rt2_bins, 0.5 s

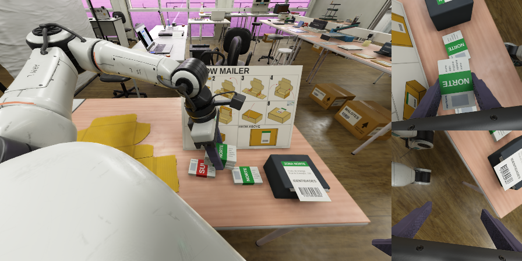R 308 -160 929, 16 0 -99, 99 0 16, 110. L 373 172 876, 18 -29 -94, -86 -52 0, 58. Base. Head 42 44. Camera 131 55 1241, 53 48 -70, 67 -74 0

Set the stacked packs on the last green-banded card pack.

0 128 128 128 128 128 128 36 158 66 113 128 129 166 159 128 128 128 128 128
